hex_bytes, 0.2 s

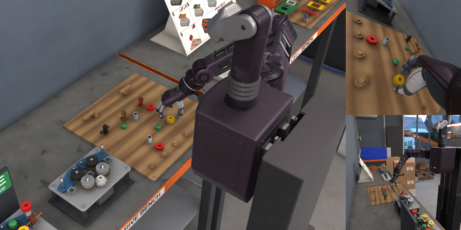R 27 1078 1200, 0 100 0, -100 0 -8, 36, tips 13 15 105, 20 64 105, 5 64 105, -8 34 56, -18 33 51. Base. Camera 1990, 2 67 75, 100 -3 0

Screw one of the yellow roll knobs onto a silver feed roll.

80A8058428008008008DD800800800800800800800800800800800800800800800800800800
